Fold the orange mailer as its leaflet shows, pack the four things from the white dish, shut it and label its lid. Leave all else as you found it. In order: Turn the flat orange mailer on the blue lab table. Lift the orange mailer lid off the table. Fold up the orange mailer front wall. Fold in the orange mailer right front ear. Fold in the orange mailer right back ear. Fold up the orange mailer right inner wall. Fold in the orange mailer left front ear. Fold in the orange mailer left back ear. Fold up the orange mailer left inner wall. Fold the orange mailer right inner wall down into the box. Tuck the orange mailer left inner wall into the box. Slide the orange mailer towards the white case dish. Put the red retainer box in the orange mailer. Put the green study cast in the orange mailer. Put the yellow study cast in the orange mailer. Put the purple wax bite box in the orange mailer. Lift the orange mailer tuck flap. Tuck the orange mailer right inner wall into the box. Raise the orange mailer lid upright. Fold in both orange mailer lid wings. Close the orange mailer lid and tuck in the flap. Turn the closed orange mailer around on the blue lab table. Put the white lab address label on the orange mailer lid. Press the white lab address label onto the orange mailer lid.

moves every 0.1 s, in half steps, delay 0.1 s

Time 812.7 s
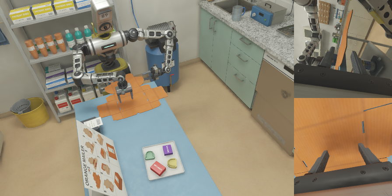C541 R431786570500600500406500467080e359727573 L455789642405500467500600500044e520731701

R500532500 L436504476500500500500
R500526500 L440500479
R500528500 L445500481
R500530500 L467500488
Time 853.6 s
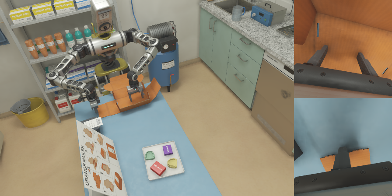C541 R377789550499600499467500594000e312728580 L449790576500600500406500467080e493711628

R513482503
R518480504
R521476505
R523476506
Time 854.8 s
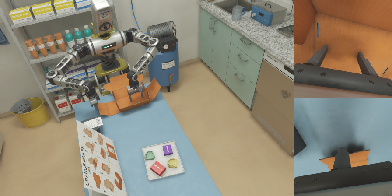C541 R378784551508600503466500594000e309727582 L449790576500600500406500467080e493711628

R486528494510500475500
R490518494506500486500
R497508495502500495500
hold
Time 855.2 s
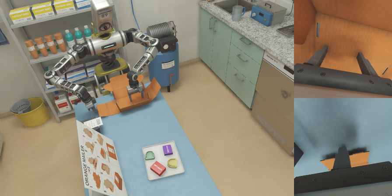C541 R376788550520598507466500594000e305728585 L449790576500600500406500467080e493711628

hold
R506508499502500495500
R514512502504500489500
R517510503505500488500
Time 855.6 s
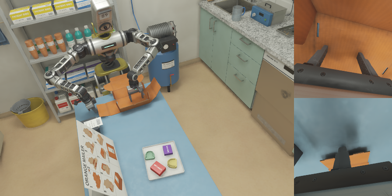C541 R377789550524597508466501594000e304729585 L449790576500600500406500467080e493711628

R520500503506500486500
R526480507509500478500
R537462511509498473500
R545456513506498481500
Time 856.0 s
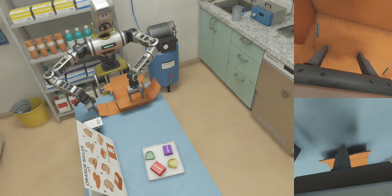C541 R380786551535593512467500594000e303729586 L449790576500600500406500467080e493711628

R540458513e513484486
R543458514501500502500e522486482
R546458515499500507500e531488477
R550458515496500511500
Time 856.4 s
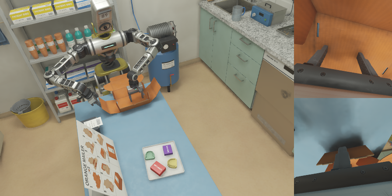C541 R389776555538591514466500594000e305727585 L449790576500600500406500467080e493711628

R553460516496500513500
R556462517495500516500
R556464517495500516500
R558472518495500516500
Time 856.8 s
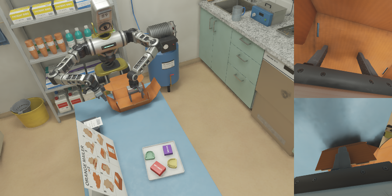C541 R402766559527596509466500594000e319723577 L449790576500600500406500467080e493711628

R561480518494500519500
R564490519494500519500
R561496518497500515500e575478484
R537500511497500508500e546488493
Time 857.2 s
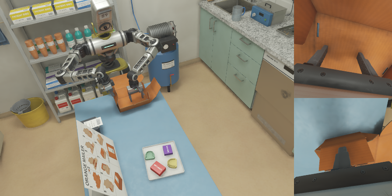C541 R413763563515599505466500594000e332720572 L449790576500600500406500467080e493711628

R506502499e506498499
R462506483502500495500e456506507
R426508470504500489500e416508516
R408510464504500489500
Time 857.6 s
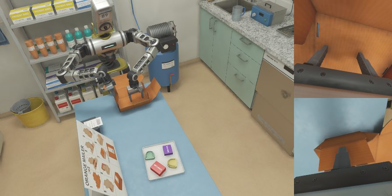C541 R411763562515599505466500594000e334719572 L449790576500600500406500467080e493711628

R406510465504500494500
R413504466
R421496468
R445468476497498513500
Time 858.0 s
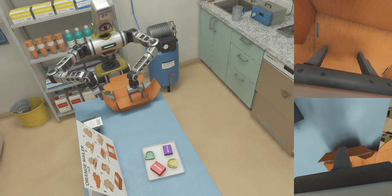C541 R391764556520598506467501594000e315721578 L449790576500600500406500467080e493711628

R469444484494500523500
R489456492494500519500
R498486496
hold
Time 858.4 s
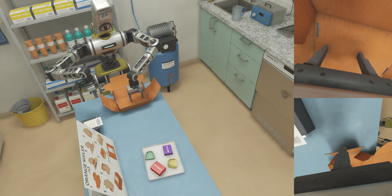C541 R385756553509600503466500594000e314716578 L449790576500600500406500467080e493711628

hold
R540502522497500508540
R579502550496500513540e575488471
R599508562495500512540e588490471
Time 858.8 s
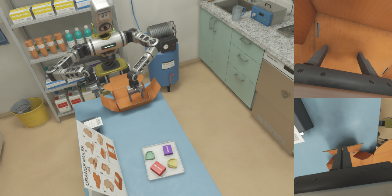C541 R390756557505600502466500594018e317716577 L449790576500600500406500467080e493711628

R593522556495502507540e585500477
R574546543496500502540e570514487 L498524501
R552562527497500499534e542524494
R525546514
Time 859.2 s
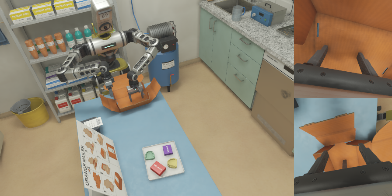C541 R409764569500600497467503594106e337717572 L449790576500600500406500467080e493711628

R508518503
R501504497
hold
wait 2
R501516497497500499500
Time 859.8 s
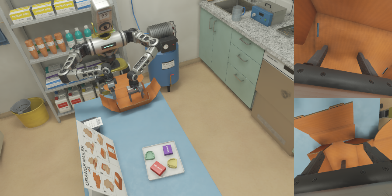C541 R410766569501600497467503594105e338718572 L449790576500600500406500467080e493711628

R502528495495500498500
R504524482495500498500
R510512470
R511516470505500502500
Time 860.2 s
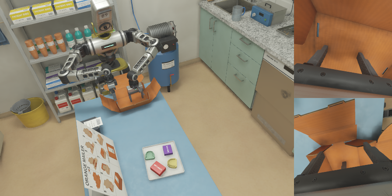C541 R410769568502600495467506594105e337720572 L449790576500600500406500467080e493711628

R509522478513500504500
R504520487511500504500
R502516495
hold
